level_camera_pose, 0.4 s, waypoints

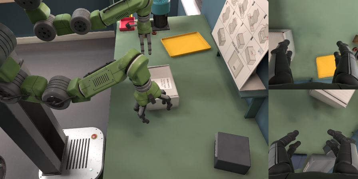R 31 658 514, 26 97 2, 88 -24 41, 79, tips 18 -48 147, 18 48 147, -18 47 147, -18 -48 147. L 5 662 977, -1 100 9, -8 -9 99, 126, tips 18 74 147, 18 -74 147, -18 -74 147, -18 74 147. Base. Camera 1633, -6 72 69, 100 8 0
R508665379526597502588476541079t500500500i500500500m500500500r500500500 L501665494499600509492491599126t500500500i500500500m500500500r500500500 B500500500

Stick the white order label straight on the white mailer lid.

done
